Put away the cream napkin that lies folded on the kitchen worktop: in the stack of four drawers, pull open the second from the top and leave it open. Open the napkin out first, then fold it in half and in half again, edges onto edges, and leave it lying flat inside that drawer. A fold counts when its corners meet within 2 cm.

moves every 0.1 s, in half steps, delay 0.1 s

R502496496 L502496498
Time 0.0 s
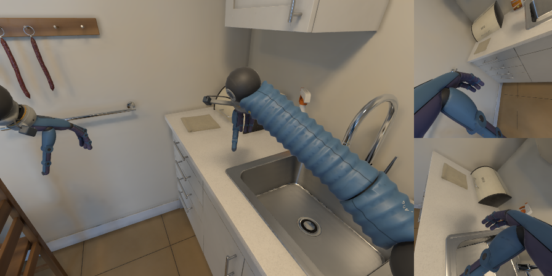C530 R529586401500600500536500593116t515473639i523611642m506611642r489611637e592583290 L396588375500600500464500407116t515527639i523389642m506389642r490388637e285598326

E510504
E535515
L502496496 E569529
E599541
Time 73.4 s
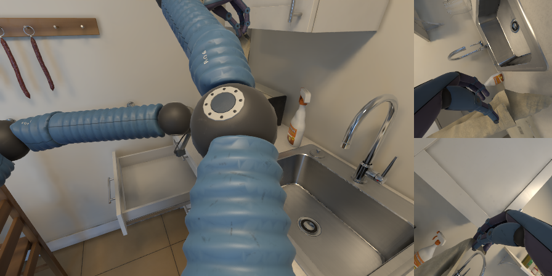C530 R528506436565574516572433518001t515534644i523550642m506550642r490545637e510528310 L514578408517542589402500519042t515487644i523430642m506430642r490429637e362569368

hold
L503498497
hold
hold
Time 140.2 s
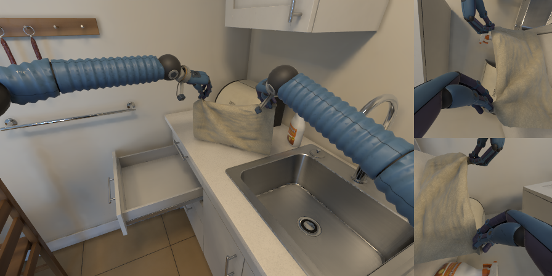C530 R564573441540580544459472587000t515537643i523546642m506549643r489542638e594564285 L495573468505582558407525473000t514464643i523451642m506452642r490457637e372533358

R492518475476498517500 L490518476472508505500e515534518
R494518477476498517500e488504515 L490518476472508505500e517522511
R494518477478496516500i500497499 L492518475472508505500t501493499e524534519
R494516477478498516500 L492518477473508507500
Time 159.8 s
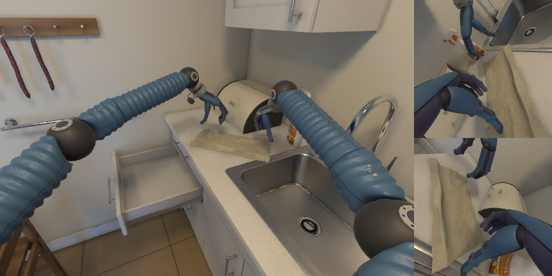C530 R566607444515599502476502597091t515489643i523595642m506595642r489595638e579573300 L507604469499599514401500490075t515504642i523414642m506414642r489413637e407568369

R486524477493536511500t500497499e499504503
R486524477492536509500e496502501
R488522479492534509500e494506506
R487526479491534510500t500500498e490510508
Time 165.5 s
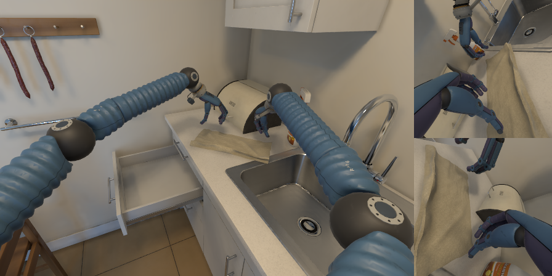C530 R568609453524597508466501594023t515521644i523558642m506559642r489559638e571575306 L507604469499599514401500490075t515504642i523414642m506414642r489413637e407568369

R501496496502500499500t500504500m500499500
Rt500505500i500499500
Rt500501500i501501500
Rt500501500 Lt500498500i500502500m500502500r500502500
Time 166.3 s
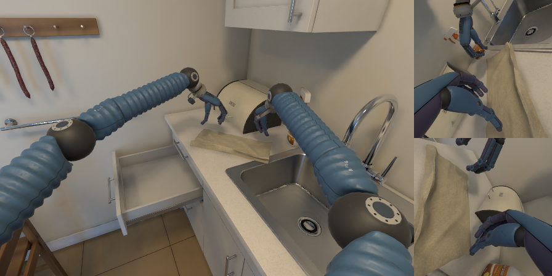C530 R568609454524597509465500594018t515525644i523558642m506558642r489559638e571575306 L507604470498599513401500486065t515499643i523419642m506419642r489418638e407568369

L492512503496470499500t499489501i500511500m500511500r500511500e503498497
L492512503496466499500t499490501i500511500m500511500r500511500e506500500
L494512502496464499500t500489500i500510500m500511500r500511500e508500499
L492516503496464499500t500489500i500510500m500511500r500511500
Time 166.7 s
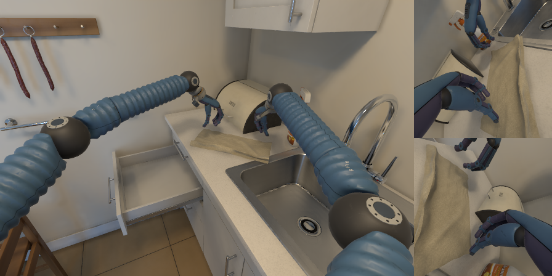C530 R568609454524597509465500594018t515525644i523558642m506558642r489559638e571575306 L505608471496599509406499466036t515485644i523433642m506433642r489432638e403566369

L491514505496464499500t500491500i500506500m500505500r500505500
L491516503494464500500t500496500i500505500m500505500r500504500
L492516503496464499500i499502500m500501500r500502500
L493512504496464499500t500495500i499504499m500503499
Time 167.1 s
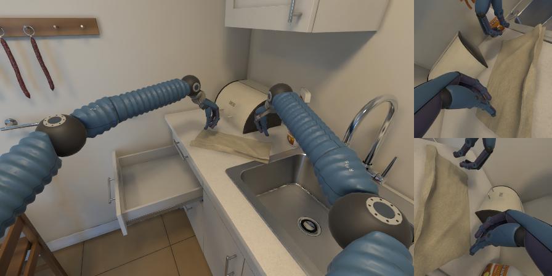C530 R568609454524597509465500594018t515525644i523558642m506558642r489559638e571575306 L504612472494600503418497442016t515473645i523443642m506443642r489442638e402565369

L491512505496464499500t500499500i500501500m500501500
L492516503496464499500t500497500i500503499m500502499e528500495
L491516503496464499500t500501499i500499500m500499500
L492516503496464499500
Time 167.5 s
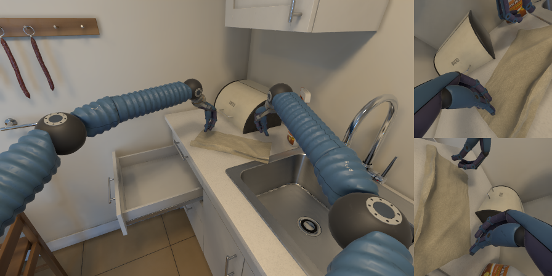C530 R568609454524597509465500594018t515525644i523558642m506558642r489559638e571575306 L502616473495600498437495423011t515471645i523446642m506445642r489444638e403563368

L492516503496466499500m500499501
L492522501496470499500
L493526498498478501500t500502500
L494526496500486500500
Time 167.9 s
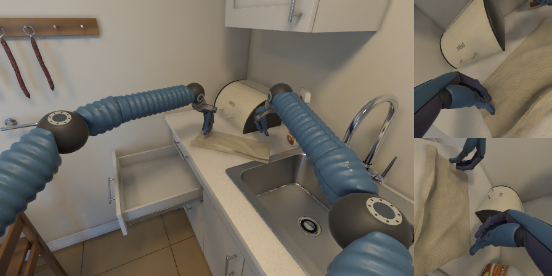C530 R568609454524597509465500594018t515525644i523558642m506558642r489559638e571575306 L501621474496600493458492410010t515470644i523445642m506444642r489444638e405562368

L496526495
L494524494502498499500e507518502
L495518485
L493506479
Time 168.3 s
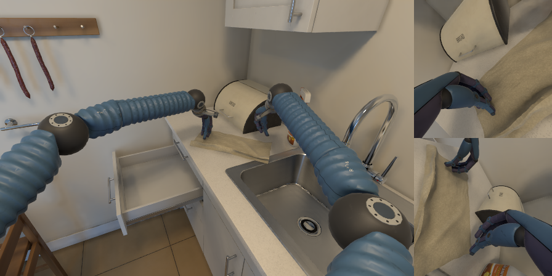C530 R568609454524597509465500594018t515525644i523558642m506558642r489559638e571575306 L500627473497600493464492407012t515471644i523445642m506444643r489444638e404563368

L492502475
L490498478
L490496478
L492496475
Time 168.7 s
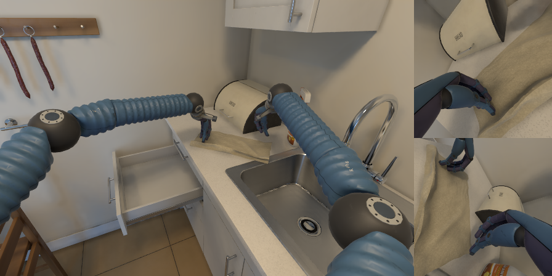C530 R568609454524597509465500594018t515525644i523558642m506558642r489559638e571575306 L498629470497600493464493407012t515471644i523445642m506444643r489444638e398561368

L490496476
L490496478
L495496485
hold
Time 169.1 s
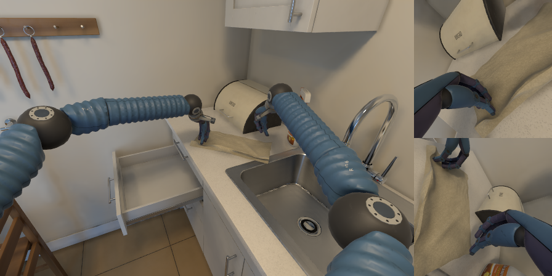C530 R568609454524597509465500594018t515525644i523558642m506558642r489559638e571575306 L496629465497600493463493407012t515471644i523445642m506444643r489444638e393558368

hold
hold
hold
L497496492506498498500e504502501
L498496488509498497500e495494498
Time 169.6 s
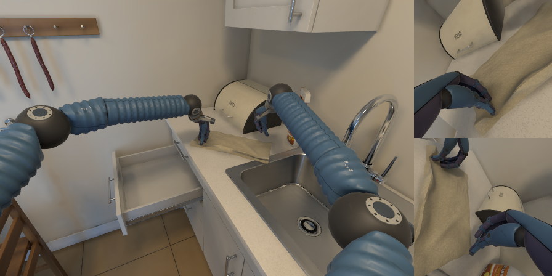C530 R568609454524597509465500594018t515525644i523558642m506558642r489559638e571575306 L496629465497600494464493407012t515471644i523445642m506444643r489444638e393558368

L497496484509500495500e492496501
L497496486505500496500
L497498491
L498498494
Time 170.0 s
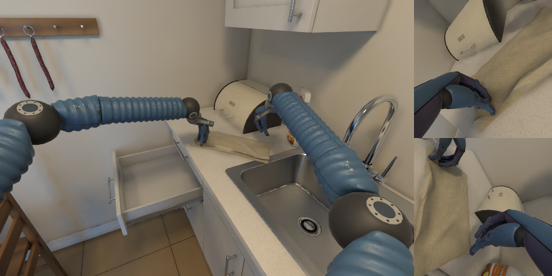C530 R568609454524597509465500594018t515525644i523558642m506558642r489559638e571575306 L496629462500600499464499407012t515471644i523445642m506444643r489444638e389554367

L500486500
L501470504t500502500i500499500m500499499r500499500
L499462504498500501500t500506500i500495500m500495499r500495500
L495460504493500504500t500509500i500492500m500492500r500492500
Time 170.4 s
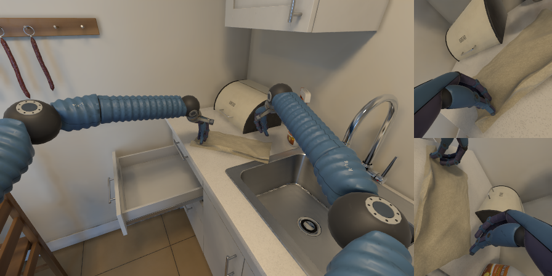C530 R568609454524597509465500594018t515525644i523558642m506558642r489559638e571575306 L496626463500600499464499407013t515472644i523444642m506444642r489443638e389554367

L484468503486500507500t500511500i500490500m500490500r500490500
L477476501480500509500t500512500i500489500m500489500r500489500
L473484501477500508500t500512499i500490500m500490500r500490500
L474486498477500508500e537524502
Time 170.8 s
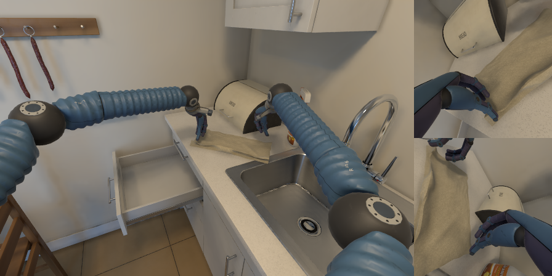C530 R568609454524597509465500594018t515525644i523558642m506558642r489559638e571575306 L492621464495599487465486408039t515485644i523431642m506431642r489430638e391555367

L476488498483500506500e537516504
L485490494489500506500m500499500e533516503
L492490496495500504500t500502500
hold
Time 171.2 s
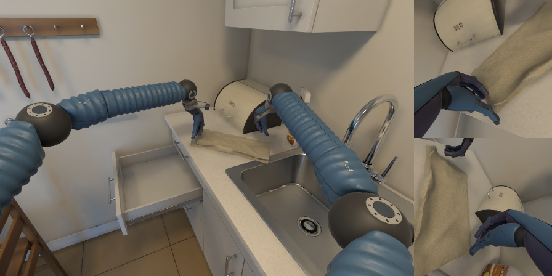C530 R568609454524597509465500594018t515525644i523558642m506558642r489559638e571575306 L488619463491597476465474410048t515490644i523427642m506426642r489426638e395556367

hold
L499498498500500500500
hold
hold
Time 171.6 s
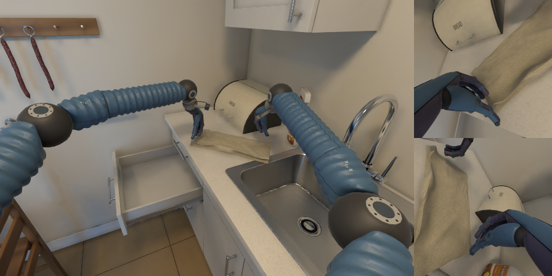C530 R568609454524597509465500594018t515525644i523558642m506558642r489559638e571575306 L488619463490596475465474410050t515491644i523427642m506426642r489426638e395556367

R497498491498504501500t499496500i500504500m500504500r500503500 L501494496
R495500487495512504500t499492500i500507500m500508500r500507500
R493504479492520507500t500490500i500510500m500510500r500510500
R488508472489526510500t500489499i500511500m500511500r500511500
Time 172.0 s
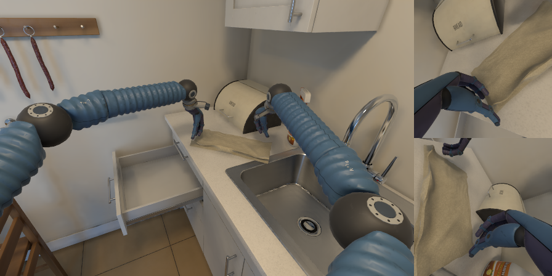C530 R568610452523597506470501595029t515519644i523563642m506564642r489564638e571575306 L488619463490596475465474410050t515491644i523427642m506426642r489426638e395556367

R489510468487530513500t500491499i500509500m500508500r500508500e493498504
R488512466487532513500i500505500
R488512464485532512500
R488512464485532512500t500498500
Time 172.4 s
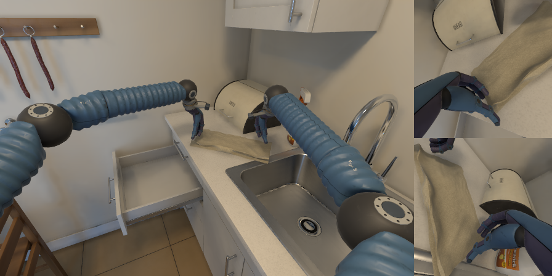C530 R565613445514599493492509599048t515510644i523574642m506573642r489574638e573573304 L488619463490596475465474410050t515491644i523427642m506426642r489426638e395556367

R488512466486532513500
R490514465487532513500 L499500498
R488516466487532511500 L499510496
R491516467487530511500e494508506 L497522492
